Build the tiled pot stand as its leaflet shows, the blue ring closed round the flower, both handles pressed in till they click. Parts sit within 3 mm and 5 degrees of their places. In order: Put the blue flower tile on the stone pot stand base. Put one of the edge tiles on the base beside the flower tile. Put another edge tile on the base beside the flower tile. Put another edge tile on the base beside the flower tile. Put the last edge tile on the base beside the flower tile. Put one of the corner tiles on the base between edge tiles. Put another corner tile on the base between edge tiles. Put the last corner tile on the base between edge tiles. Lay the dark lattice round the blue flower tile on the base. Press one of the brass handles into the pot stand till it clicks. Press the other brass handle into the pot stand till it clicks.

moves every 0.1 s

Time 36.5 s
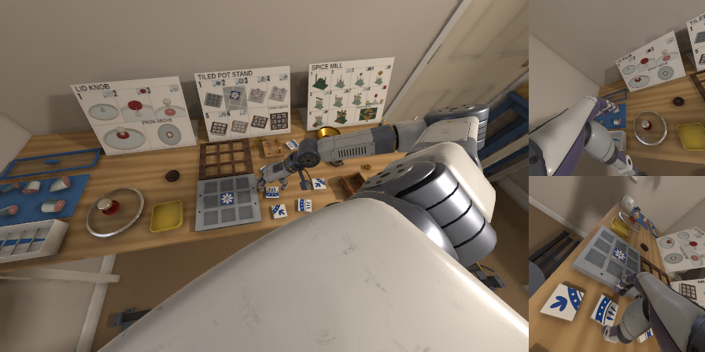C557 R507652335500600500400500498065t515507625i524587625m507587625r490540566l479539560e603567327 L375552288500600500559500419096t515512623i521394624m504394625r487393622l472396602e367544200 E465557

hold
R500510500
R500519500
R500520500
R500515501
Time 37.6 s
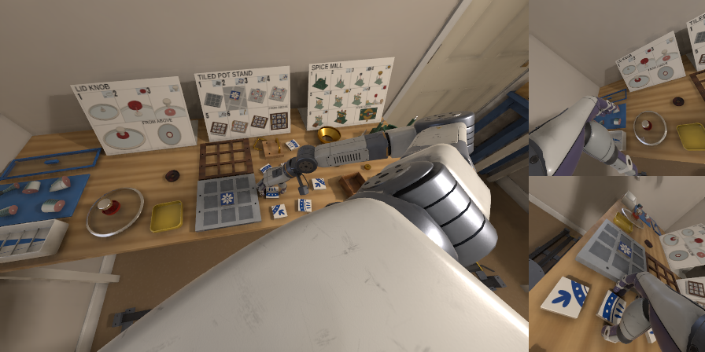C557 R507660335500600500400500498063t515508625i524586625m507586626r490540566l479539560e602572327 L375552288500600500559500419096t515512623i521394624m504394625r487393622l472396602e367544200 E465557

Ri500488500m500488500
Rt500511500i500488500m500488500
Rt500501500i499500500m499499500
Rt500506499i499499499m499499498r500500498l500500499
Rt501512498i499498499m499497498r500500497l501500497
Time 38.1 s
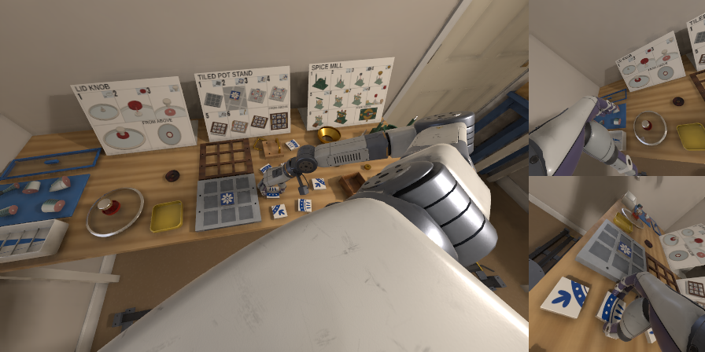C557 R507660335500600500400500498049t515513625i524577626m506577626r490540566l479539560e602572327 L375552288500600500559500419096t515512623i521394624m504394625r487393622l472396602e367544200 E465557

Rt501513498i500495499m500495498
Ri500493500m500493499r500500497
Rr500500497l501500497
R500498500
R500490500r500500497
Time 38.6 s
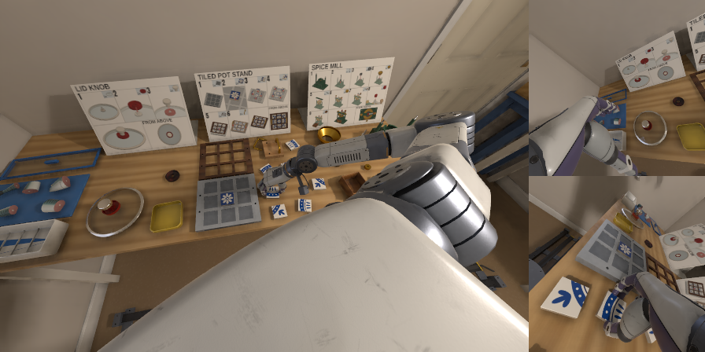C557 R507659335500600500400500498048t515514624i524577626m506577625r490540561l479539555e602572327 L375552288500600500559500419096t515512623i521394624m504394625r487393622l472396602e367544200 E465557

R498481500t500512499i499494499r500500497l500500498
R491475496
R483475490500499500500
R472481483500497500500r500501498l500501498
R464488478500496500500
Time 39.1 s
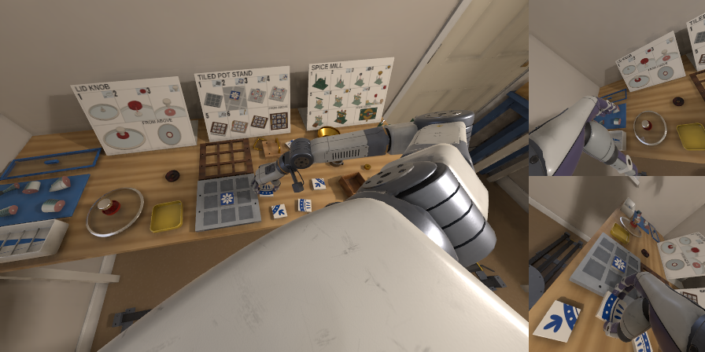C557 R498649330500600500400500495048t515514624i523577626m506577625r491540558l479540552e600572328 L375552288500600500559500419096t515512623i521394624m504394625r487393622l472396602e367544200 E465557

R459495475500496500500e473534509
R458498475500496500500r499501499l500501499e468536509
R458500475500495500500e464536508
R458500475500495500500
R460503476500496500500r500502499l500501500
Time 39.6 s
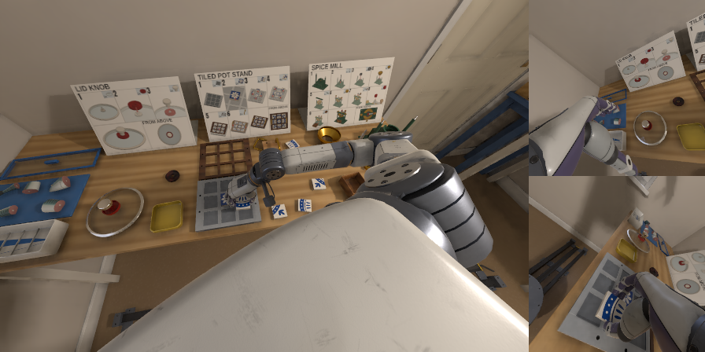C557 R476648317500600500401500487048t515514625i523577626m506577625r490541556l478541551e583590332 L375552288500600500559500419096t515512623i521394624m504394625r487393622l472396602e367545200 E465557

R461507476500496500500
R469511481500497500500
R479512487500498501500
R490508493500499501500
hold
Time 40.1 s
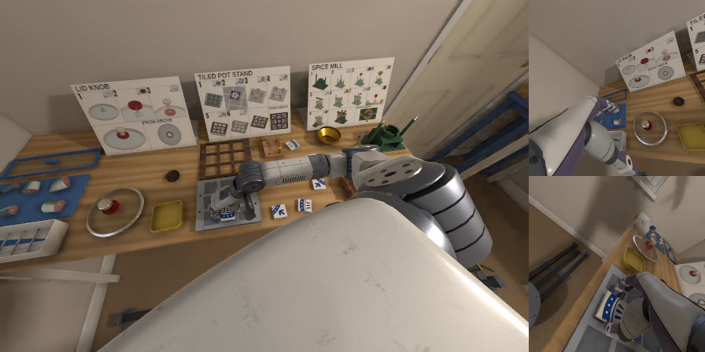C557 R465653309500600500402500483048t515514625i523577626m506577625r490543556l478542551e569602331 L375552288500600500559500419096t515512623i521394624m504394625r487393622l472396602e367545200 E465557

R500500500
hold
hold
hold
R500503500500499500500
R500506499
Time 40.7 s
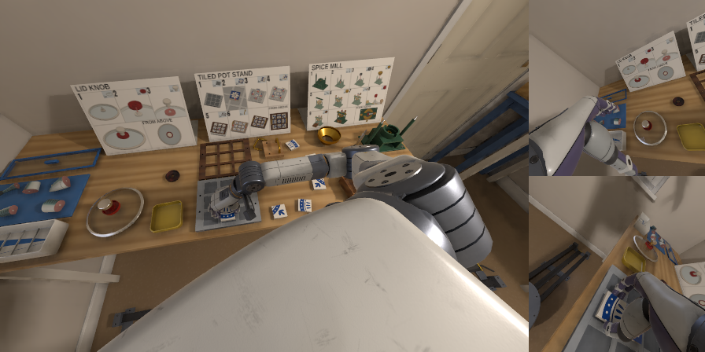C557 R465654309500600500402500482048t515514625i523577626m506577625r490543556l478542551e569602331 L375552288500600500559500419096t515512623i521394624m504394625r487393622l472396602e367545200 E465557

R500507499
R500505500
R500503501
hold
hold
hold
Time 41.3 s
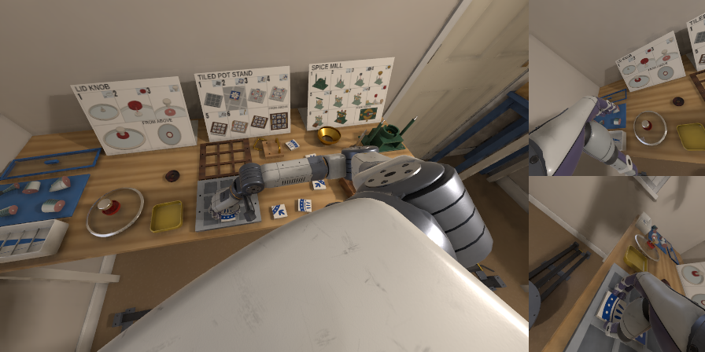C557 R465656309500600500402500482048t515514625i523577626m506577625r490543556l478542551e569603330 L375552288500600500559500419096t515512623i521394624m504394625r487393622l472396602e367545200 E465557

hold
R500499499
hold
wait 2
Rt500506499i500497499m500497499
Rt499500500i500499500m500499500
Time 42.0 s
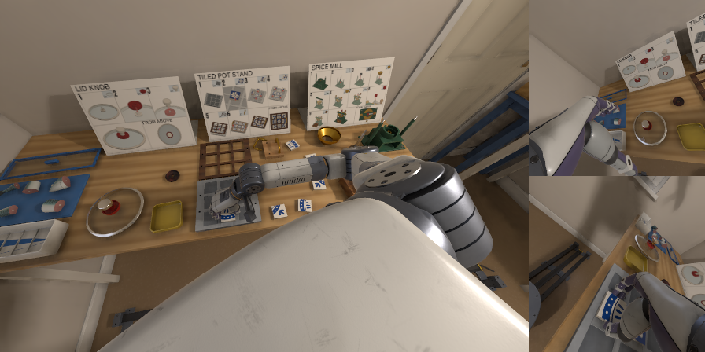C557 R465655309500600500402500482048t515514624i524577625m506577625r490543556l478542551e569603330 L375552288500600500559500419096t515512623i521394624m504394625r487393622l472396602e367545200 E465557

Rt500498500i500502500m500502500
Rt500496500i500505500m500505500
Rt501493500i500510500m500510500r500499502l500499501
Rt500494500i500508500m500508500r500497503l500500503
Rt500497500r500498506l500499503
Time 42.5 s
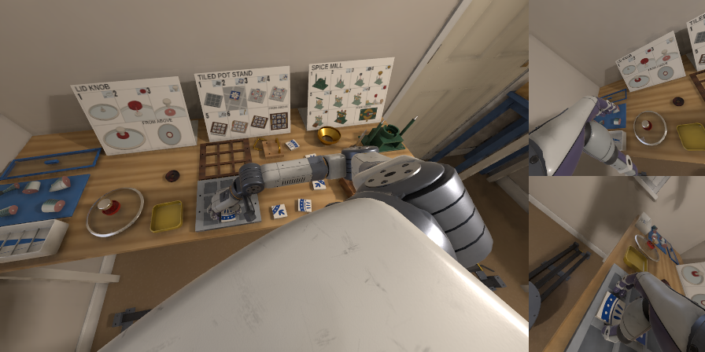C557 R465655309500600500402500482065t515507625i524586626m506586626r490541558l478541553e569603330 L375552288500600500559500419096t515512623i521394624m504394625r487393622l472396602e367545200 E465557

Ri500501500m500501500r500499504l501498506
R500495500t500501500
R500486500r500501504l500500503
R507481501500496500500l500500502
R521482503500489500500r500500502
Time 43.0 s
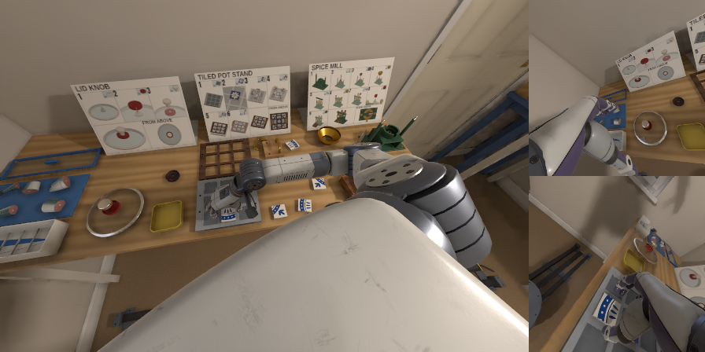C557 R467650309500600500403500478064t515507624i524587626m506587626r490541564l478540558e570601332 L375552288500600500559500419096t515512623i521394624m504394625r487393622l472396602e367545200 E465557

R535487505500483500500r500500502
R544493507500478500500r500499501
R548497508500476499500l501500501
R550499508499475499500
R550500508499475500500
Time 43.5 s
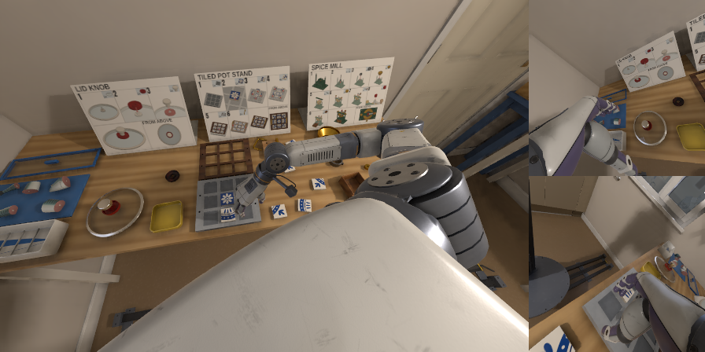C557 R490647313500600500419500441064t515507624i524587626m506587626r490540566l479539560e586583335 L375552288500600500559500419096t515512623i521394624m504394625r487393622l472396602e367545199 E465557

R550501508500474500500
R550501508500474499500
R550501508499475499500
R551501508499475499500
R551501508500474499500
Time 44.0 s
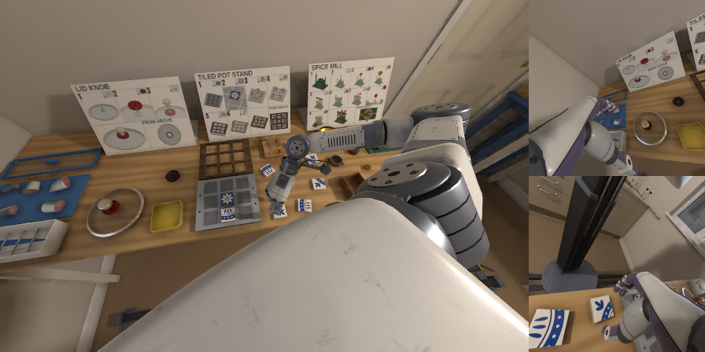C557 R517647318500600500454500411064t515507624i524587626m506587626r490540566l479539560e598570331 L375552288500600500559500419096t515512623i521394624m504394625r487393622l472396602e367545199 E465557

R549503508500475499500
R548507508499476499500
R543511507499478499500
R533514505500483499500
R521512503500490499500
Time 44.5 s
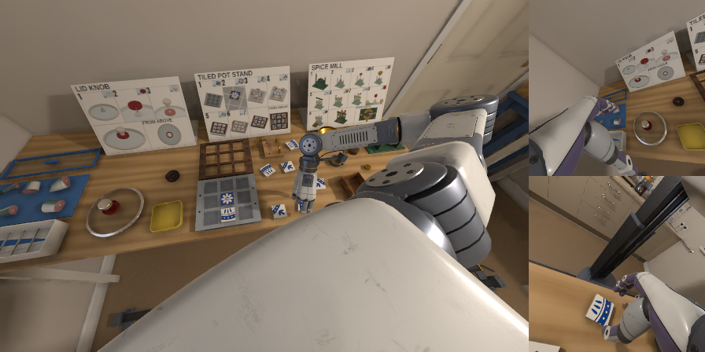C557 R537651321500600500488500401064t515507624i524587626m506587626r490540566l479539560e603563328 L375552288500600500559500419096t515512623i521394624m504394625r487393622l472396602e367545200 E465557

R509506501
R502502500500499500500
hold
R500500500
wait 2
R499510500
